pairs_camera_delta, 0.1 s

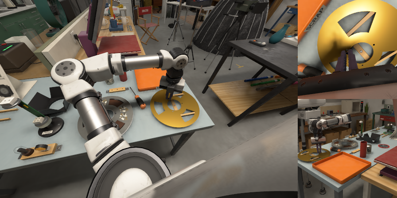R 110 -10 551, 0 65 76, 95 23 -20, 8. Base. Camera 455, 0 -65 -76

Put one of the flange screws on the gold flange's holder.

position x=-1 y=+2 z=+5 rotation rx=+0.1 ry=+0.1 rz=+0.0 grip=-1 | base forward=+0 left=+0 turn_left=+0.0
